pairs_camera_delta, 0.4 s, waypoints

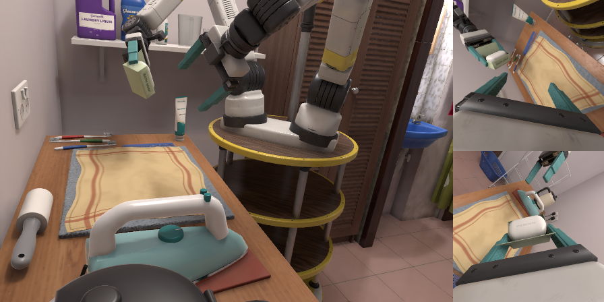R -248 -212 934, 19 73 -66, -7 -66 -75, 92. L -75 -153 776, -61 42 67, 43 89 -17, 104. Camera 1250, 10 -94 -34

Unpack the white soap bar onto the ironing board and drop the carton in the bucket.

R: position x=+2 y=+30 z=+8 rotation rx=+17.2 ry=+21.4 rz=-10.9 grip=-2 | L: position x=-30 y=-7 z=+22 rotation rx=-16.5 ry=+15.0 rz=+12.6
